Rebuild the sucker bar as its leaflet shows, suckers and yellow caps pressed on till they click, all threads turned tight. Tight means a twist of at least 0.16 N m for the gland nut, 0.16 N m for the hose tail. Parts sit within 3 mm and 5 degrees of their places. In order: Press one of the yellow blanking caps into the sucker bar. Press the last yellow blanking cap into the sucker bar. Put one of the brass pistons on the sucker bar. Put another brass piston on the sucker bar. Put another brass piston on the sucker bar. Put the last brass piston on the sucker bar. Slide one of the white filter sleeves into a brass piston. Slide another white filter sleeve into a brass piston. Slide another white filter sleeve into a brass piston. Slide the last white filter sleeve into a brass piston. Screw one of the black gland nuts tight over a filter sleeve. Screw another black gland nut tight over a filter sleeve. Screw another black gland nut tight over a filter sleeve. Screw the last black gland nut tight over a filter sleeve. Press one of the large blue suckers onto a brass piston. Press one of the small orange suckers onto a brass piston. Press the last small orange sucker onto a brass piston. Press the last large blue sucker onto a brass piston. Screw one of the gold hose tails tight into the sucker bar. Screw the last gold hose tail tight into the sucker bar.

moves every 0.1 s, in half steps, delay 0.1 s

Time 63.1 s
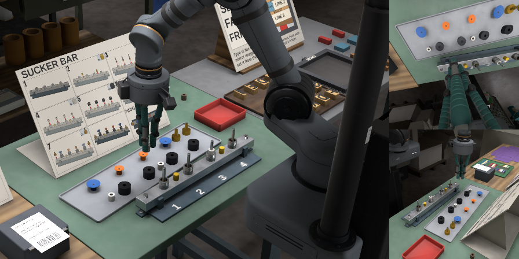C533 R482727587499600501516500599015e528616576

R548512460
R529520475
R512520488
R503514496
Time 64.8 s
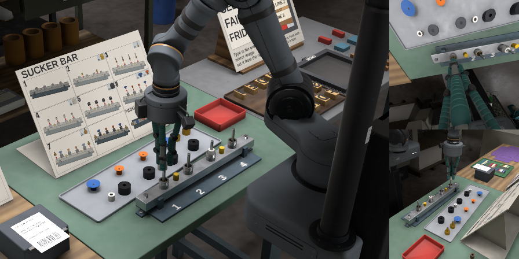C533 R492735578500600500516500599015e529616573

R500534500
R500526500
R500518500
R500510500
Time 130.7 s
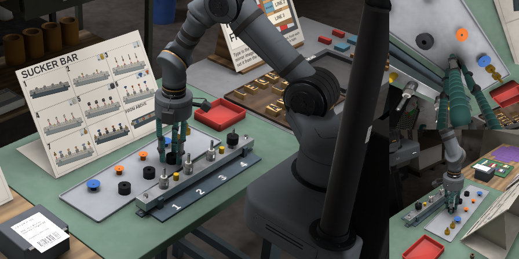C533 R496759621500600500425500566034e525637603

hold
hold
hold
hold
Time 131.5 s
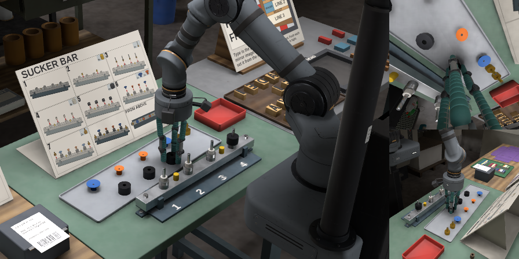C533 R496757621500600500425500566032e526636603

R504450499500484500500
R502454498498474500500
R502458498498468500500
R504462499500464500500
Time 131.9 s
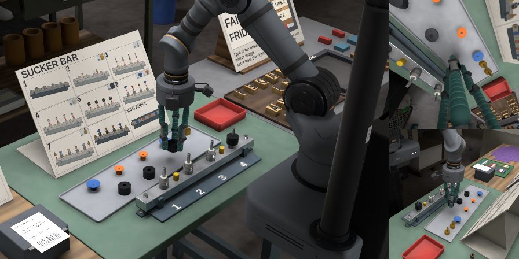C533 R497747621500600500418500557032e531629600

R509462498500462498500
R511462496500462498500
R511462496500464500500
R513464496500464500500
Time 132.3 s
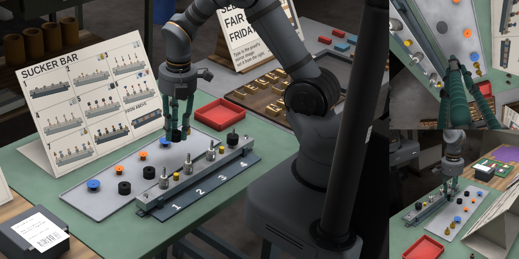C533 R499738620500600500405500532032e535624597

R517466495498464500500
R520468492498462500500
R524470490500462498500
R528474491500464498500
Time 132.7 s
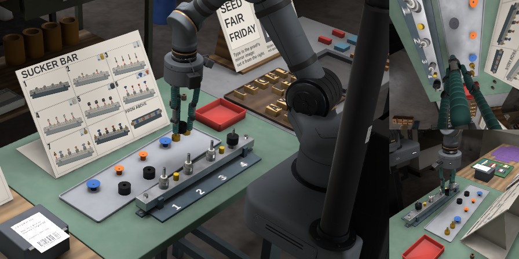C533 R502731619499600500400499504032e542620595

R530480489500464500500
R532486490498462500500
R537490489498462500500
R537496487498464500500
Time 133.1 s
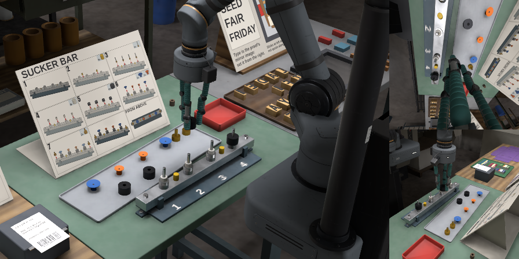C533 R509726617500600500403500476032e549616592

R537500487500466500500
R539502485500468498500
R539506487500474498500
R535512488498486500500
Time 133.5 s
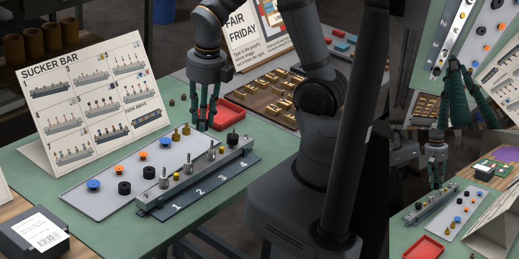C533 R516726614500600500411500454032e555614589

R528518491498496500500
R518518493
R507514497
R500510500
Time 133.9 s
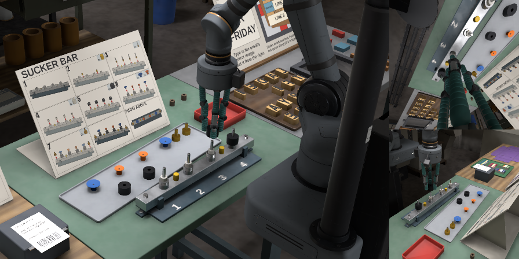C533 R523729611500600500416500446032e558613589

R500508500
R500504500
R500502500
hold
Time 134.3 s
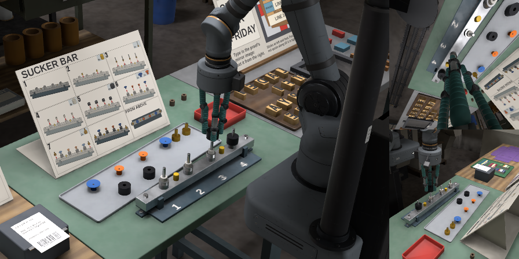C533 R523731611500600500416500446032e557614590

hold
hold
R500516500
R500534500
R500538502
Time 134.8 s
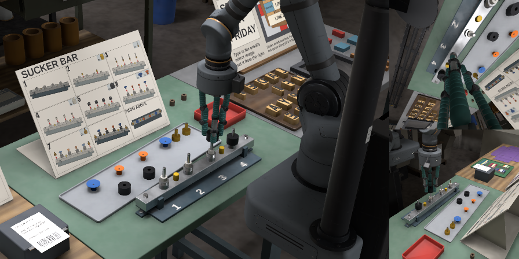C533 R523733611501600499416500446032e556615591

R500532502
R500528498
R500528498
R500522500
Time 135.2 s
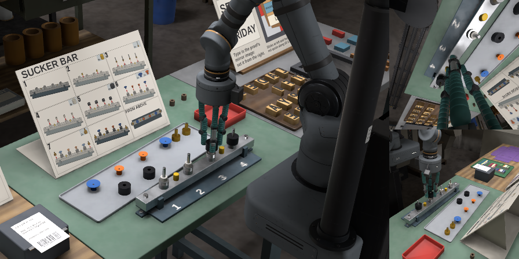C533 R523740611501600500416500446032e551618593

R500516502
R500508502
hold
R500502502500500500500
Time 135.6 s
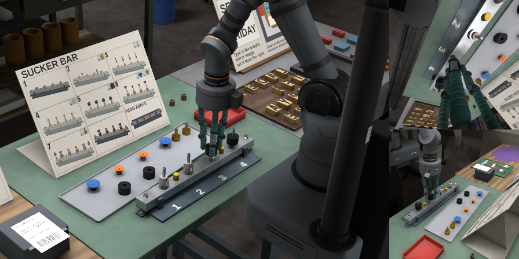C533 R523743611500600500416500446032e549620595

hold
R500502502502504500500
R500502502502532500500
R500502502500562500500
R500502502500588500500
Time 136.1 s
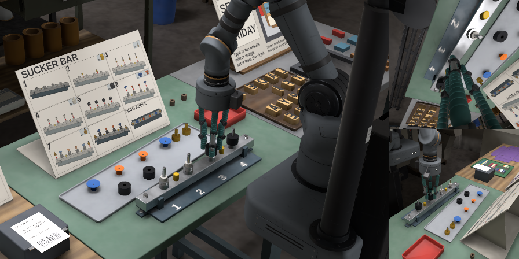C533 R523743611500600500411500454032e549619595

R500502500502602500500
R500502502502608500500
R502502502502610500500e502502498
R502502502500612500500
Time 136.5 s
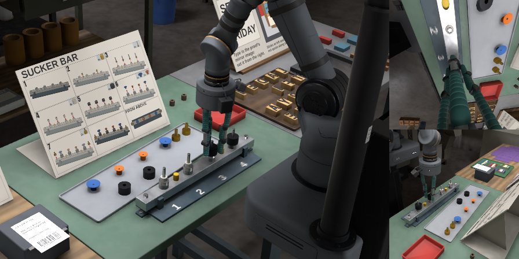C533 R523743611500600500403500523032e549619595

R502502502500610498500
R500502502500608498500
R500502502502610498500
R502502502500610498500
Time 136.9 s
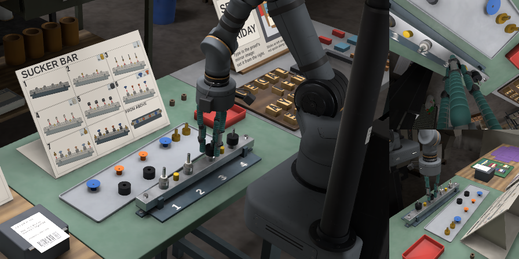C533 R523743611500600500450500586032e548619595

R502502502500610498500
R502502502500610498500
R502502500500610498500
R502502500500608498500
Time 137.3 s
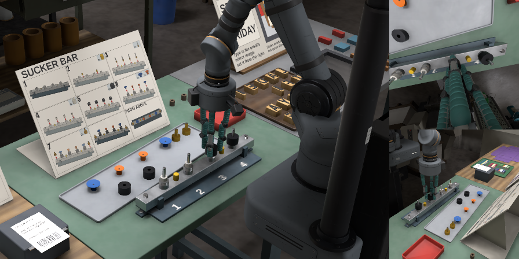C533 R523743611500600500519500598032e547618595

R502502500500608498500
R502500500500608498500
R502500500500608498500
R502500500500610498500
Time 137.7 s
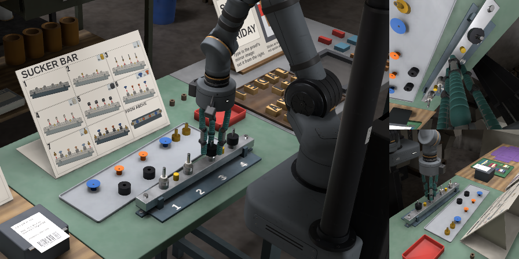C533 R523743611500600500589500545032e546618595

R502500500500610500500
R502500500500608500500e498500502
R502500500500608498500
R502500500500608500500
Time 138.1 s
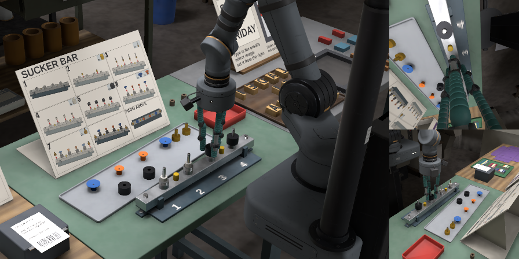C533 R523743611500600500594500466032e544617595

R500500500500610500500
R500500500500610500500
R500500500500608500500
R500500500500608500500
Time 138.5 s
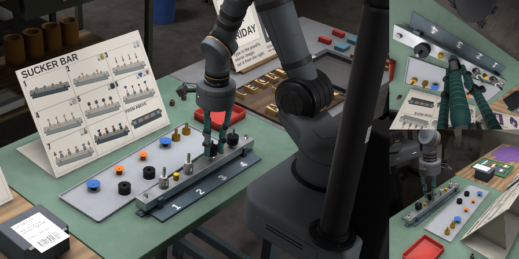C533 R523743611500600500549500413032e543617595

R500500500500602500500
R500500500500584500500
R500500500500558500510
R500500500500530500500
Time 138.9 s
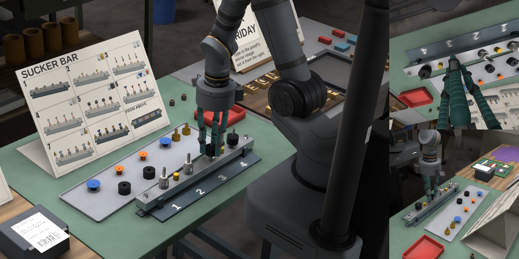C533 R523744611500600500468500405032e541616594

R500500500500510500500
hold
R500500500500494500500
R500500500500468500500
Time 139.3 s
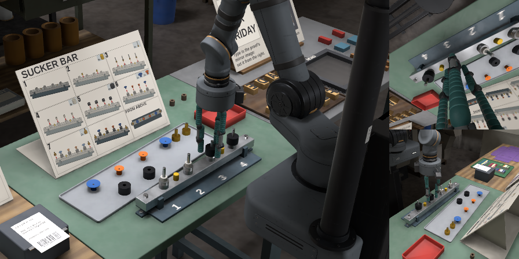C533 R523744611500600500455500411042e540616594

R500500500500436500500
R500500500500410500500
R500500500500396500500
R500500502498392500500e515506505
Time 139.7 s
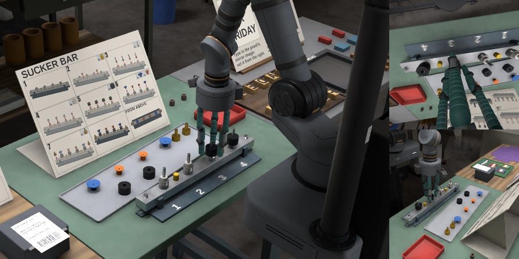C533 R523744611500600500487500401042e541616594

R500500500498392500500
R502500500500390500500
R500500500500388502500
R500500500498390502500
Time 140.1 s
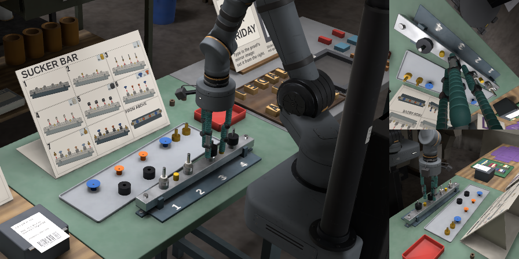C533 R523744611500600501570500429042e543617594

R500500500498390500500
R500500500500390500500
R500500500500390500500
R500500500498390500500
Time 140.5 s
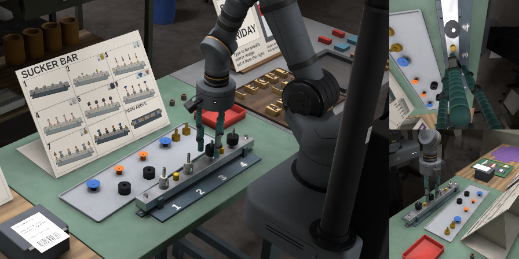C533 R523744611500600500600500504042e545618595

R500500500498390500500
R500500500500390500500
R500500500500390500500
R500500500498390500500
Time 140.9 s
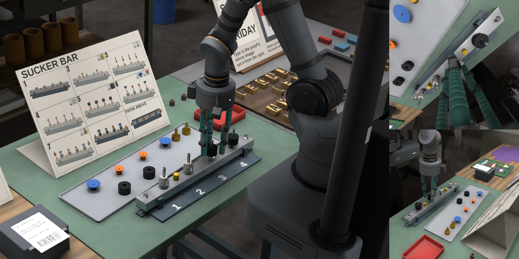C533 R523744611500600500572500569042e546618595

R500500500498390500500
R500500500498390500500
R500500500500390500500
R500500500500390502500
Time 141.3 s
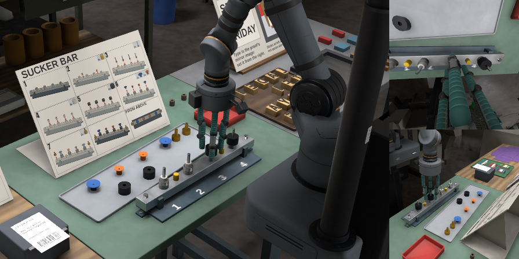C533 R523743611500600500499500600042e547619595

R500500500500388500500
R500500500500388500500
R500500500498390500500
R500500500498390500500
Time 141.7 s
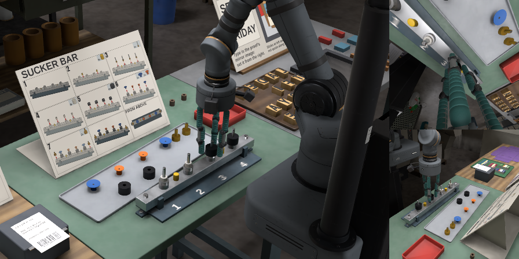C533 R523743611500600500419500559042e548619595

R500500500500390500500
R500500500500390500500
R500500500500394500500
R500500500500414500500
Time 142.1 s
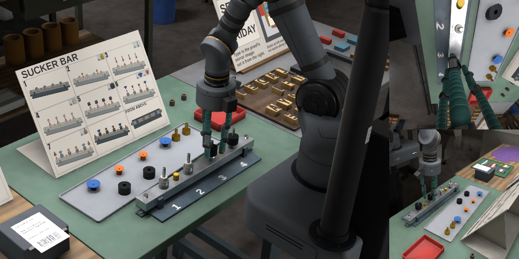C533 R523743611500600500402500481042e549619595

R500500502500440500500
R500500500500470500500
R500500500
hold
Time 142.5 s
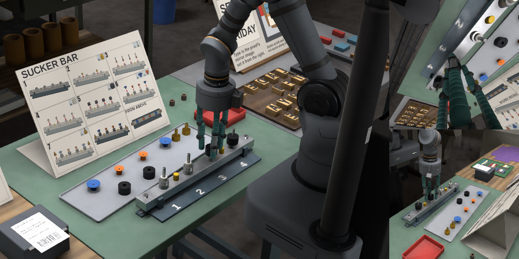C533 R523744611500600500421500438042e549620595

R500500500500500500481
hold
hold
hold
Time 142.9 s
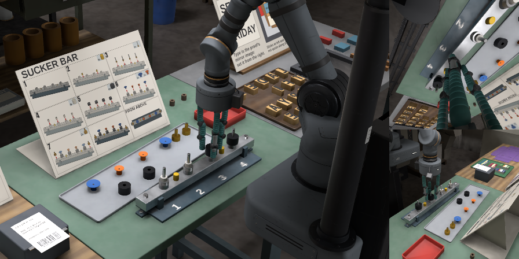C533 R523744611500600500422500438035e549620595

hold
hold
hold
hold
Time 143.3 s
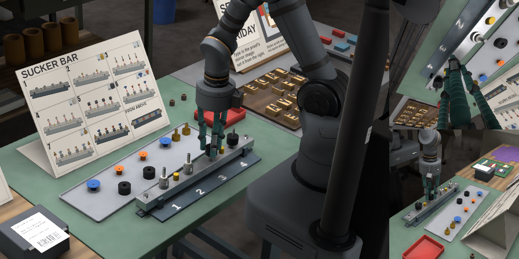C533 R523744611500600500422500438033e549620595

hold
hold
R500500500500532500500
R500500500500566500500e506500499
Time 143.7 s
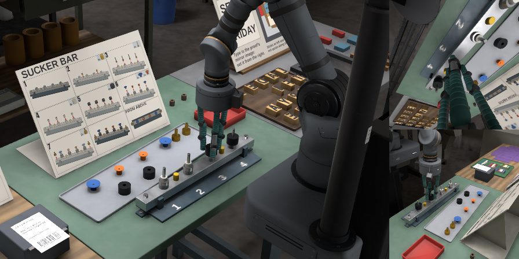C533 R523744611500600500420500440032e549620595

R500500500500590500500
R500500500500604500500
R500500502500610500500
R500500502502610500500
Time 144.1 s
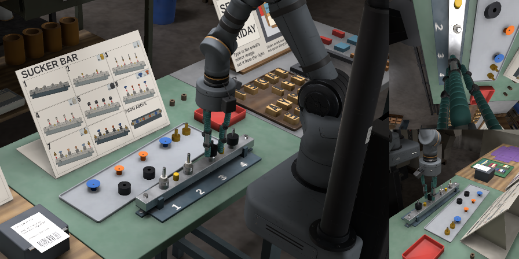C533 R523744611500600500400500495032e549620595

R500500502502610500500
R500500502502610500500
R500500502500610500500
R500500502500610500500
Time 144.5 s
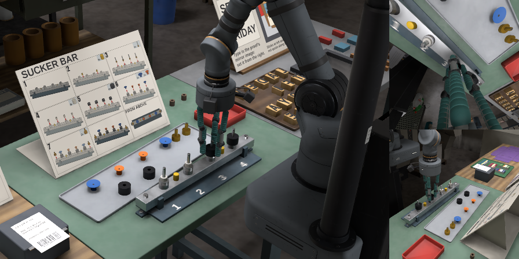C533 R523744611500600500436500577032e548619595

R502500502502610498500
R502500502500610498500
R502500502500612498500
R502500502500610498500
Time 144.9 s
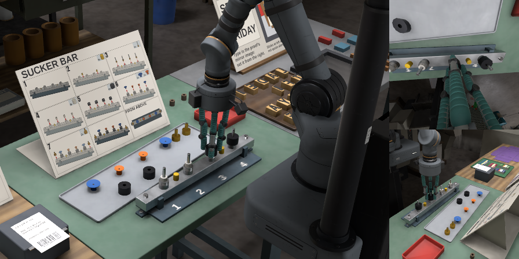C533 R523744611500600500513500599032e547619595

R502500500500608498500e498500500
R502500500500610498500
R502500500500612498500
R502500500500610498500
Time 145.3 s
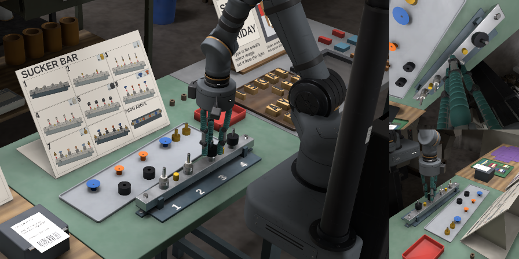C533 R523744611499600500582501558032e547618595

R502500500500610498500
R502500500500610498500
R502500500500610498500
R502500500500610498500
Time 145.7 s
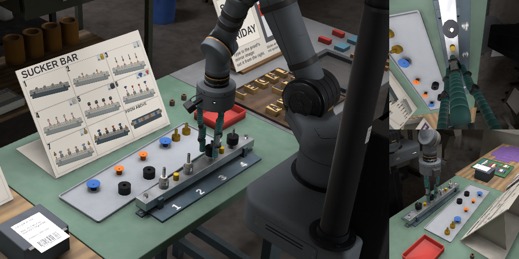C533 R523744611500600500598500480032e545618595

R502500500500610500500
R502500500500610500500
R502500500498610500500
R500500500500610500500
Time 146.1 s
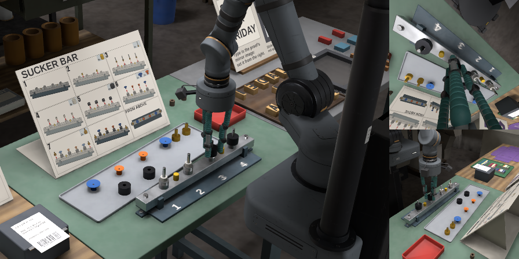C533 R523744611500600500552501414032e543617595

R500500500500610500500
R500500500500606500500
R500500500500584500500
R500500500500558500510
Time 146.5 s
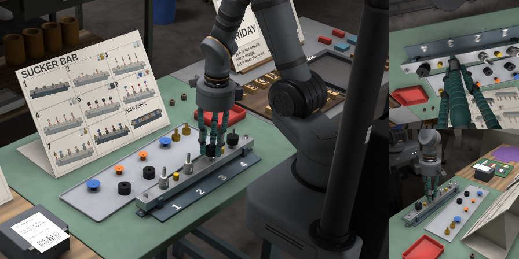C533 R523744611500600500483500401032e541616594

R500500500500530500500
hold
hold
R500500500500494500500e508502501
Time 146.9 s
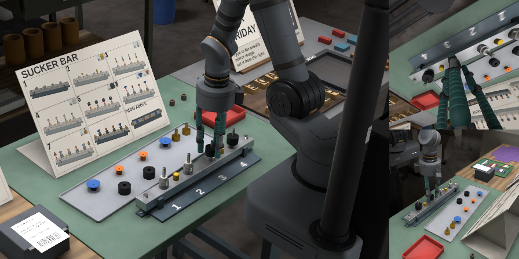C533 R523744611500600500457500410042e540616594

R500500500500468500500
R502500500500438500500
R500500500500412500500
R498500500498396500500
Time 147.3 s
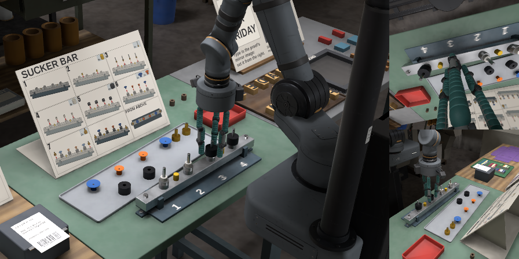C533 R523744611500600500479500402042e541617594

R500500500498390500500
R502500500500390500500
R500500500500390502500
R500500500498390502500
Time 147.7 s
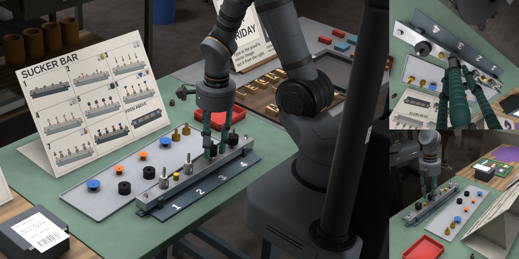C533 R523744611500600500563500423042e543617595

R500500502498390500500
R500500500500390500500
R500500500500390500500
R500500500500390500500
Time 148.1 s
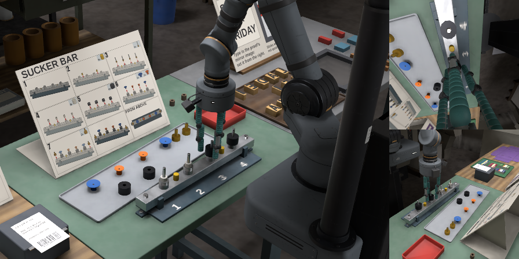C533 R523744611500600500600500494042e544618595

R500500500498390500500
R500500500498390500500
R500500500498390502500
R500500500500390502500
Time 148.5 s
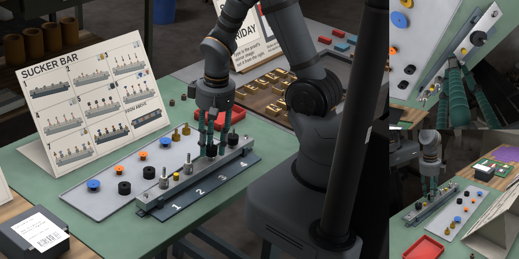C533 R523744611500600500572500570042e545618595

R500500500500390500500
R500500500500390500500
R500500500500390500500
R500500500500390500500
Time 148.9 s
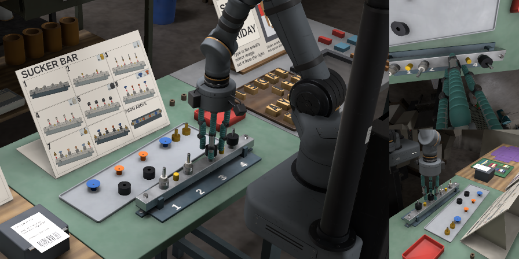C533 R523744611500600500497500600042e547619595

R500500500498390500500
R500500500498390500500
R500500500500390500500
R500500500500390500500
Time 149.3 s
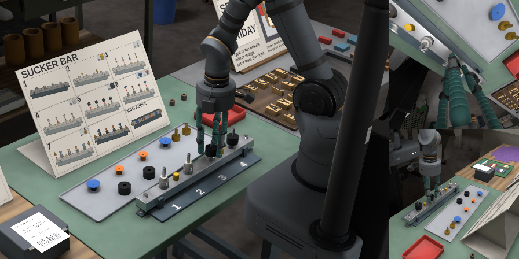C533 R523744611500600500425500566042e548619595

R500500500500390500500e508506500
R500500500500390500500
R500500500500392500500
R500500500500394500500
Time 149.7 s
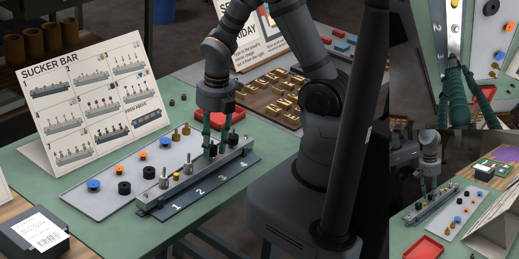C533 R523744611500600500401500489042e549620595

R500500500500416500500
R500500500500440500500
R500500500500470500500
R500500500500490500500
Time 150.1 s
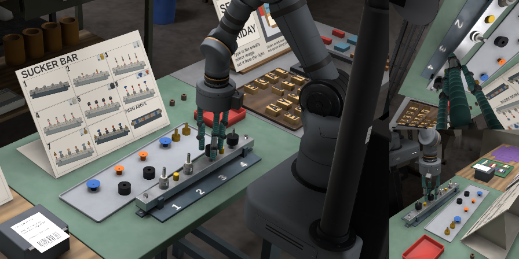C533 R523744611500600500421500438042e549620595

hold
R500500500500500500481
hold
hold
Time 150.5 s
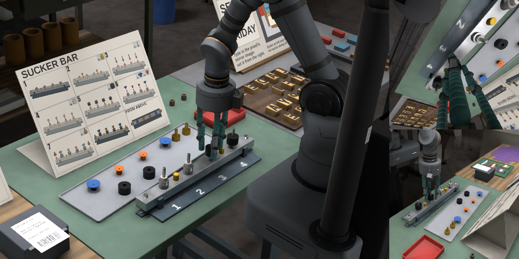C533 R523744611500600500423500437040e549620595

hold
hold
hold
hold
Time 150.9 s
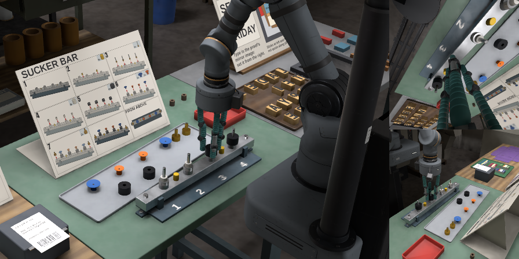C533 R523744611500600500423500437032e549620595

hold
hold
hold
R502500502500532500500
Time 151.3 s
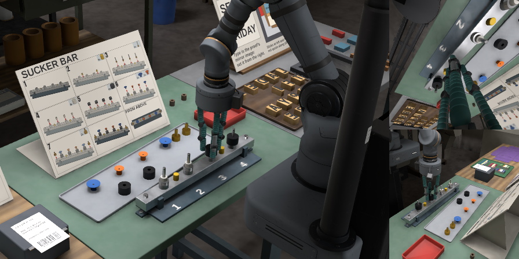C533 R523744611500600500423500437032e549620595

R502500502500568500500
R502500502500592500500
R502500502500604500500
R502500500500610500500
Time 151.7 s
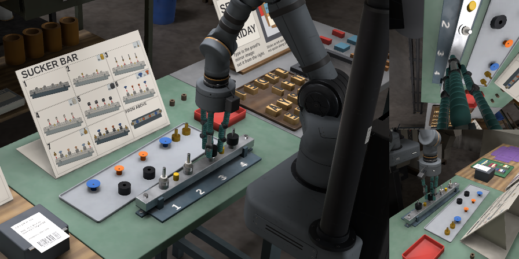C533 R523744611500600500401500483032e549620595

R502500500500612500500
R502500500500610500500
R502500500502610500500
R502500500502610500500e500500498
